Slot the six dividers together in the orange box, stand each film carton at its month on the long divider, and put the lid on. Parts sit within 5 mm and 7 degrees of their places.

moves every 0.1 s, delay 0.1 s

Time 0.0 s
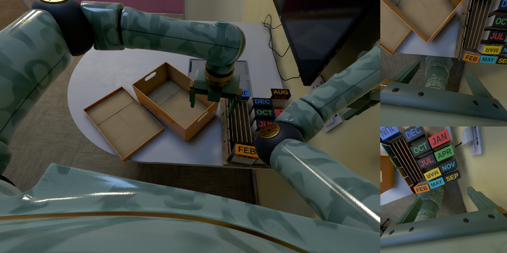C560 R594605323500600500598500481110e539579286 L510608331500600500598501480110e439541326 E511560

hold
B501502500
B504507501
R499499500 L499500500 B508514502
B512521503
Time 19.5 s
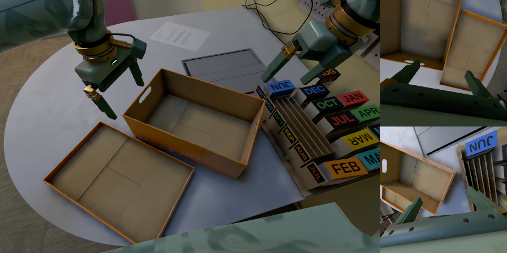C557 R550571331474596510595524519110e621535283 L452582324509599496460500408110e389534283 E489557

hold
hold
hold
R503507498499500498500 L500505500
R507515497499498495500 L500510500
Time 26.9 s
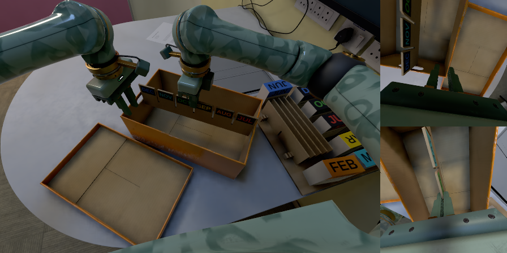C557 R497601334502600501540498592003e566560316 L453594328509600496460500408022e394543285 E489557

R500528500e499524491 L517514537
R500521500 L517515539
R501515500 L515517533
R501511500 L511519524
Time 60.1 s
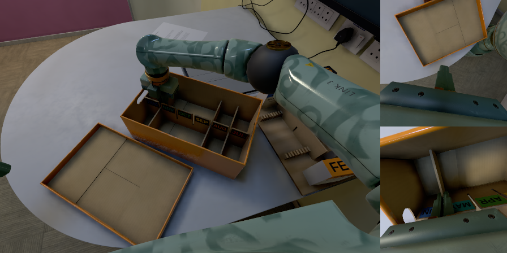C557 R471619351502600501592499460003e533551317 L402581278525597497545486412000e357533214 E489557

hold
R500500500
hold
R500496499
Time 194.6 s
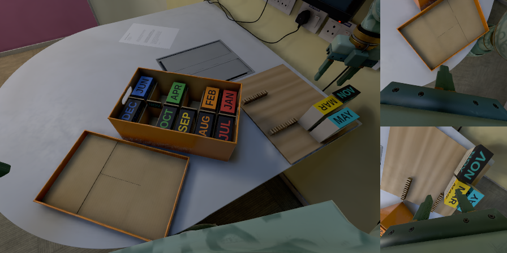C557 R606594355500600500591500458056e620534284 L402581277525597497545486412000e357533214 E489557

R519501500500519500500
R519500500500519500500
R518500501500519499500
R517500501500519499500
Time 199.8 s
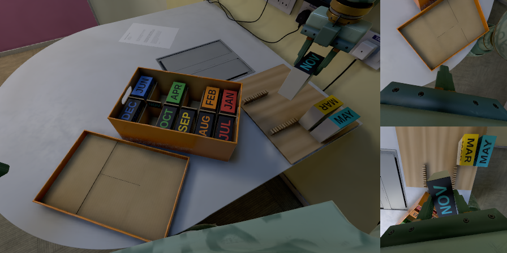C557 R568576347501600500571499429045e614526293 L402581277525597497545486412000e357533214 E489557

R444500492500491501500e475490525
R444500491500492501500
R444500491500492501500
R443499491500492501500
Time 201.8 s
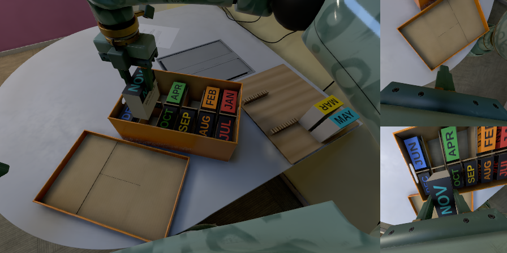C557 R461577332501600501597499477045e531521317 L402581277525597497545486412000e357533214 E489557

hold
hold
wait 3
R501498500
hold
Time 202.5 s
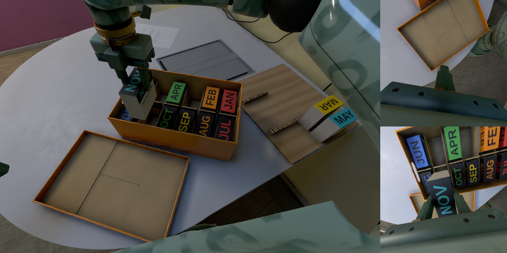C557 R460577332501600501597500477045e531521317 L402581277525597497545486412000e357533214 E489557

hold
R500499500
hold
R500501500
R500506501
R500513501
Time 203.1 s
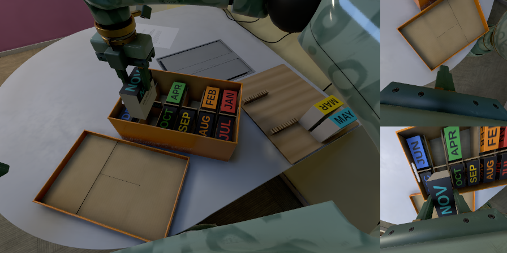C557 R460577333501600502597500477045e531521317 L402581277525597497545486412000e357533214 E489557

R500524501
R500532501
R500537501
R500538500
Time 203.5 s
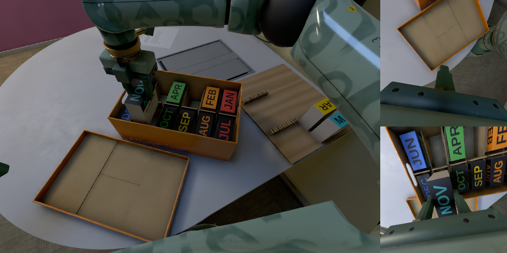C557 R460591333501600501597500477045e531529318 L402581277525597497545486412000e357533214 E489557

R501539500
R501538500
R500531499500500500500
R500524499
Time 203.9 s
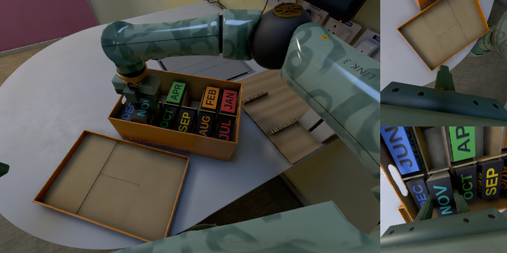C557 R460605333501600501597499477045e530537318 L402581277525597497545486412000e357533214 E489557

R501517500
R501512500500500500500
R500506499
R500502499500500500506
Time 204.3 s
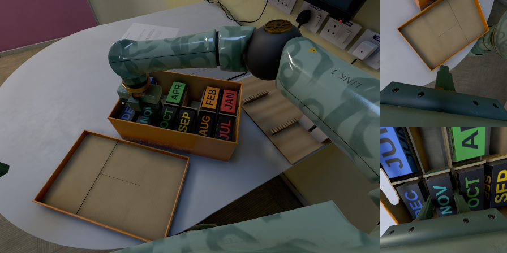C557 R460613333501600501597499477045e529543317 L402581277525597497545486412000e357533214 E489557

hold
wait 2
R500499500
hold
hold
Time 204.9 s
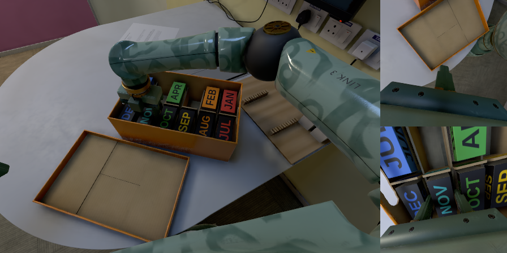C557 R460613334501600501597499477051e529543317 L402581277525597497545486412000e357533214 E489557

hold
R500493500
R500484500
R501473500
R502465499
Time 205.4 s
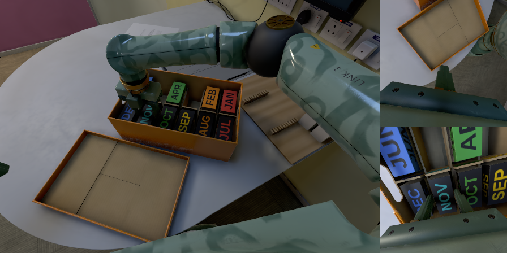C557 R460607334501600501597499477051e530539318 L402581277525597497545486412000e357533214 E489557

R508458500
R517458501500499500540
R533472501500496500540
R547489502499492500540
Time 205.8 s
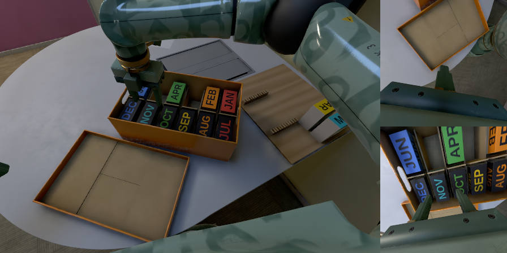C557 R468591334501600502598500479090e539529320 L402581277525597497545486412000e357533214 E489557

R555499503499491500513
R556501503499492499500e555505502
R556502503500492499500
R556502503500492499500
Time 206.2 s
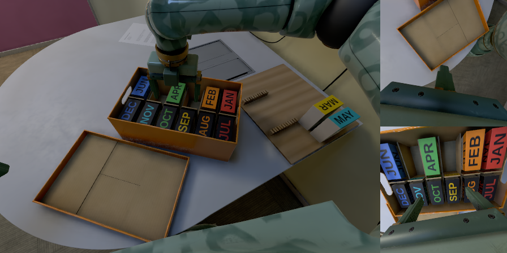C557 R490591335500600501600500491103e561530321 L402581277525597497545486412000e357533214 E489557

R557502503499492499500
R557502503499492499500
R557502502500492500500
R557502502500492500500
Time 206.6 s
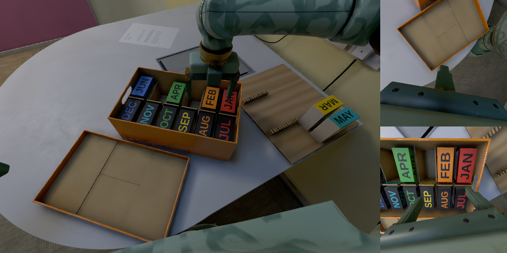C557 R514592337500600501600500503103e583532316 L402581277525597497545486412000e357533214 E489557

R556502503499492499500
R556502503499492499500
R556502503500492499500
R556502503500492499500
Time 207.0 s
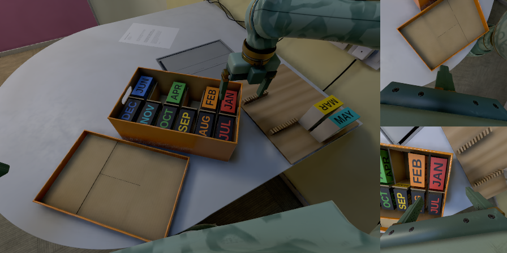C557 R537592338500600501599500515103e602534305 L402581277525597497545486412000e357533214 E489557

R556501503500492499500
R556501503500493500500
R555501503500493500500
R555502503500492499500
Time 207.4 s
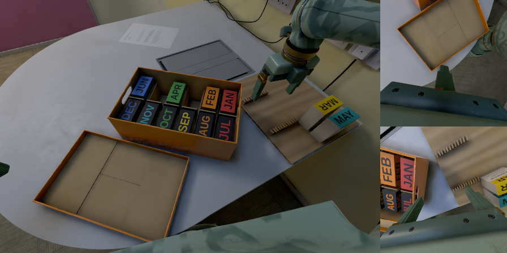C557 R558593339499600500597501524103e613535294 L402581277525597497545486412000e357533214 E489557

R555501503500492499500
R555501503500492499500
R555501503500492499500
R555501503500492499500
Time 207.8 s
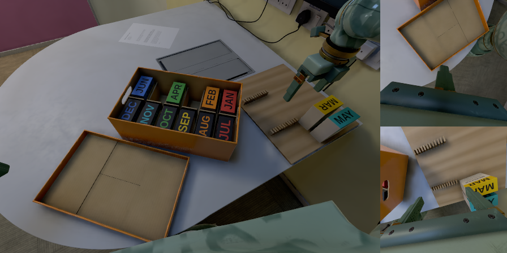C557 R584594341500600500593500537103e623536279 L402581277525597497545486412000e357533214 E489557

R554501503500492500500
R551504503500492500500
R542512503500494499500
R530520502500496499500
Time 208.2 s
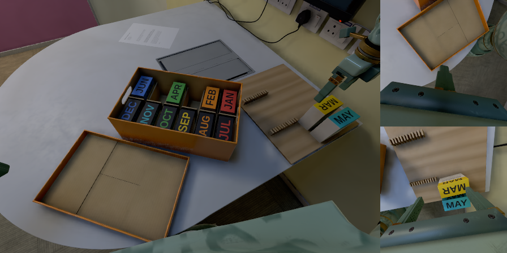C557 R605596342499600499588501547103e626536273 L402581277525597497545486412000e357533214 E489557

R516522501
R506517500
R501509500
hold
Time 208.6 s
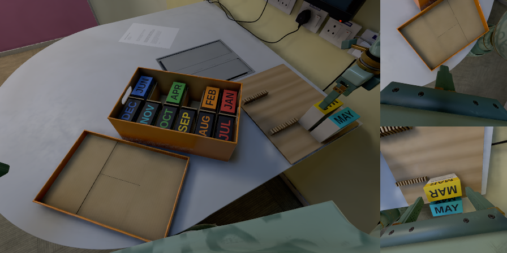C557 R610603342500600499587501549103e626537273 L402581277525597497545486412000e357533214 E489557

hold
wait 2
R499505500
R499510500
R499515500500500499500
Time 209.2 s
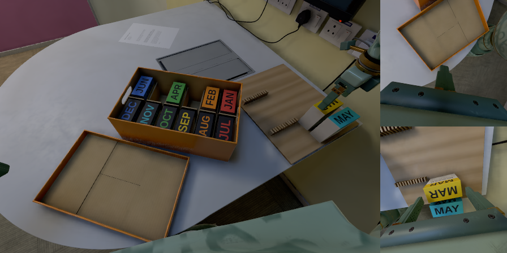C557 R609605342500600499587500549103e626537273 L402581277525597497545486412000e357533214 E489557

R499517500
R499516500500500499500
R499512500
R500506500
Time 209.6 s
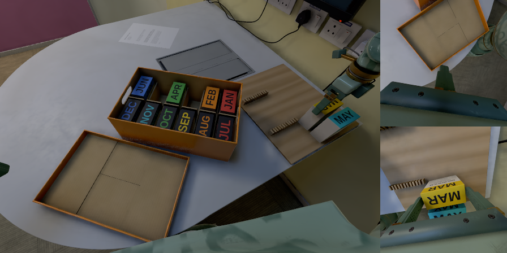C557 R609612342501600499587499548103e625539275 L402581277525597497545486412000e357533214 E489557

hold
R500500499
R500500499499500500490
hold
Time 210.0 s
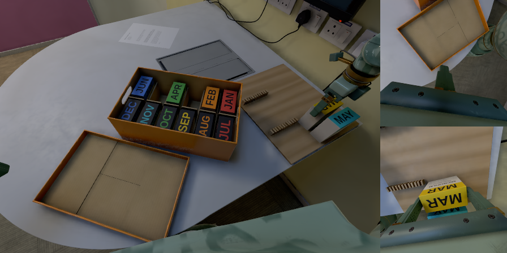C557 R609613342501600499587499548095e625539275 L402581277525597497545486412000e357533214 E489557

R500499500500500500500
R500499500
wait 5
R499499500
hold
hold
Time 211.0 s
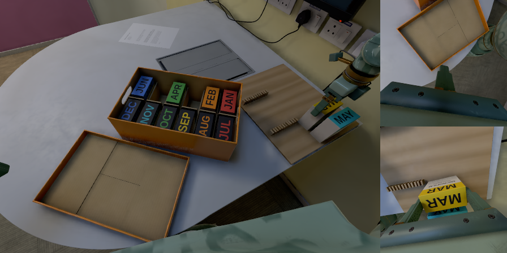C557 R609613342501600498587499548095e625539275 L402581277525597497545486412000e357533214 E489557

hold
R499496501
R498494503501500500500
R498497505
R498502504501500500500
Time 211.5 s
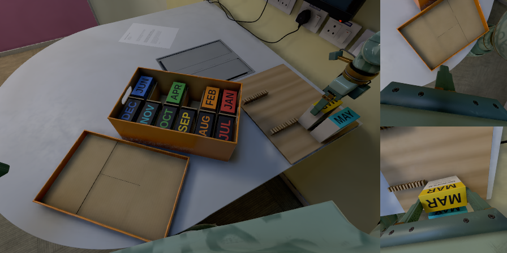C557 R608612343501600499588499548095e625539276 L402581277525597497545486412000e357533214 E489557

R498502502
R499501501500500500507
hold
hold
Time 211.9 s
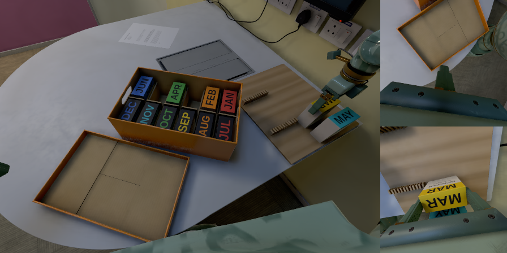C557 R608613345501600500588499548102e624539277 L402581277525597497545486412000e357533214 E489557

R500499499
hold
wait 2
R500493500
R500486500
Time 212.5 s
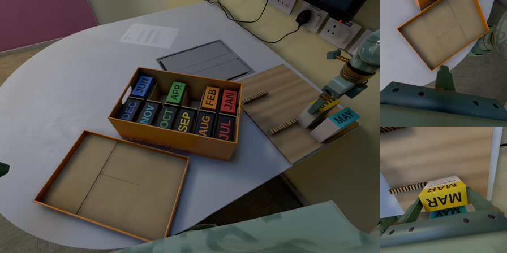C557 R608612344501600499588499548102e624539276 L402581277525597497545486412000e357533214 E489557

R500479499
R500477499500497500460
R501484500500491500460
R501494500500485500460
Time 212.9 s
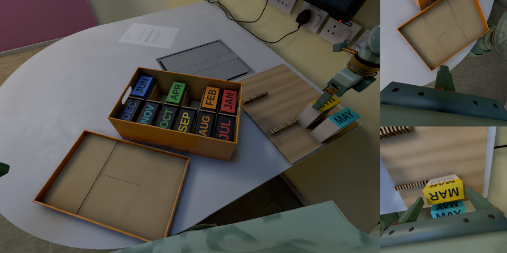C557 R608604345501600500586499551085e625537275 L402581277525597497545486412000e357533214 E489557

R500500500500482500487
R500500500500481500500
R500499500500481500500
R500499499500481500500
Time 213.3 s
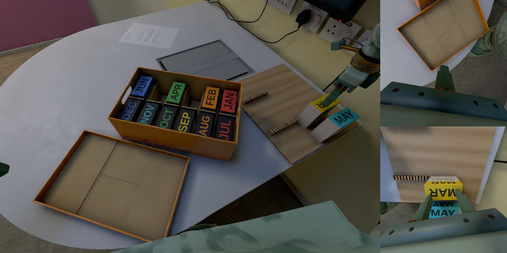C557 R608603345501600500570499572056e625537275 L402581277525597497545486412000e357533214 E489557

R500500499500481500500
R500500499500481500500
R500500500499481500500
R500500500500481500500
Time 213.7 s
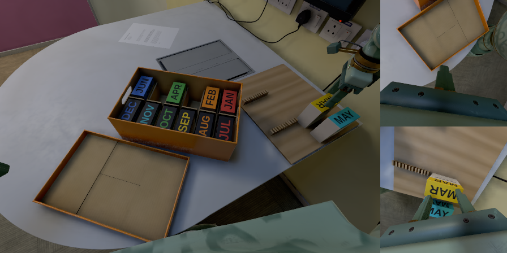C557 R608604344501600500547500588056e625538275 L402581277525597497545486412000e357533214 E489557

R500500500500482500500
R500500499500482499500
R500500500500481499500
R500501500500481500500
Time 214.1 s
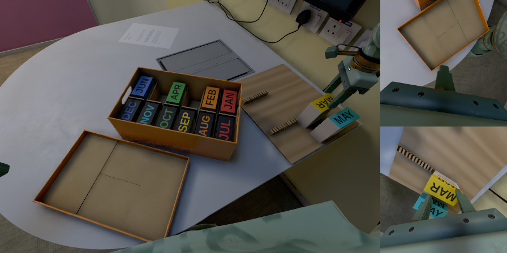C557 R608604344501600500521500598056e625538275 L402581277525597497545486412000e357533214 E489557

R500501499500481500500
R500500499500481500500
R500499500500481500500
R500500500500481500500
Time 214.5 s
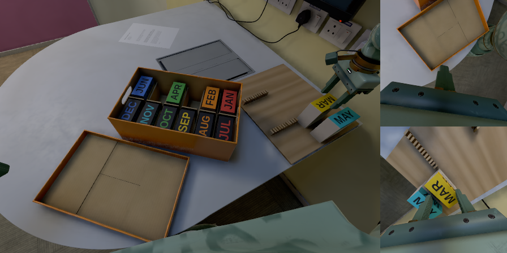C557 R608604344501600500493500600056e625538275 L402581277525597497545486412000e357533214 E489557

R500501500500481500500
R500501499500482500500
R500500499500483500500e500497501
R500500500500485500500
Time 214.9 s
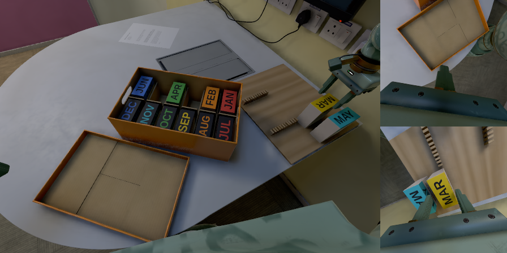C557 R608604344501600500469500595056e625538275 L402581277525597497545486412000e357533214 E489557

R500500500500489500500
R500501499500493500500
hold
R501499500500499500500
